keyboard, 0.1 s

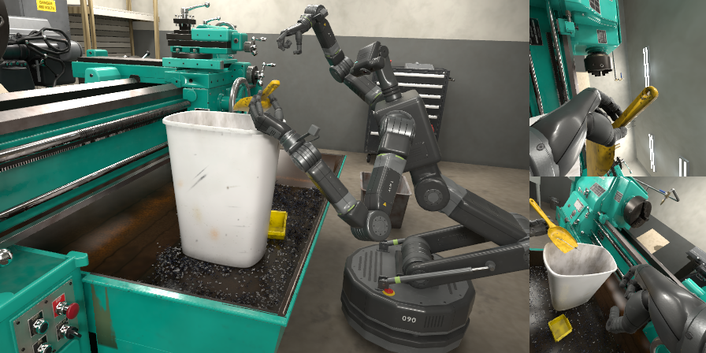R 99 34 1710, -12 97 -23, -89 -20 -41, 24, tips 16 20 106, 16 74 108, 7 43 74, -10 40 66, -21 39 60. L 6 149 1211, -18 -71 68, 93 11 36, 18, tips 14 -29 125, 21 -62 126, 4 -62 125, -13 -59 121, -28 -58 109. Camera 1141, 1 32 95, 100 -4 0

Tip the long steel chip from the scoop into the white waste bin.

L> a4 f3 w4 k4 l1 x15
